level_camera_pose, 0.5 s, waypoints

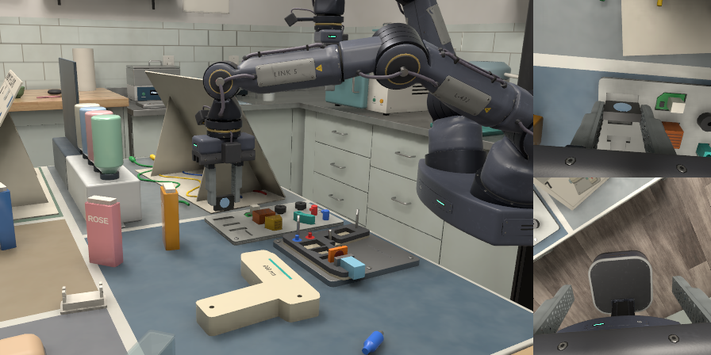R 141 94 1221, 0 100 0, -5 0 100, 110. L -78 293 944, -1 100 0, 88 0 47, 39. Base. Camera 1195, 0 26 97, 100 -2 0
R535523555500600500495500600110 L481573486499600500588500547039 B500500500

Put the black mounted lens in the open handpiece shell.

L498561467500600500588500547029
